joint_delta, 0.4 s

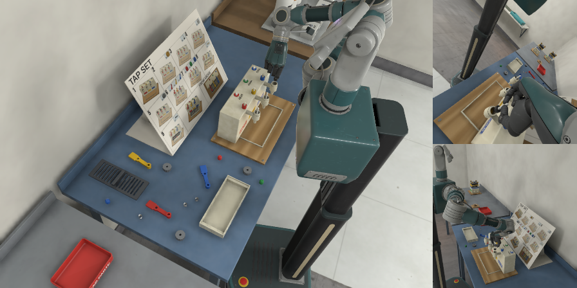R joints 74 126 -100 108 128 -78 -116, 143 -465 1016, -1 0 -100, 8 100 0, 0, tips 17 37 106, 19 53 108, 7 44 67, -10 41 60, -22 40 54. Torso joints 800. Base. Camera 304 675 2042, 2 -60 -80, -99 -13 7

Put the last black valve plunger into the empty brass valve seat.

R504487467490495524485500t500502499i500497499m500500500r500500500l500499500 B500500500
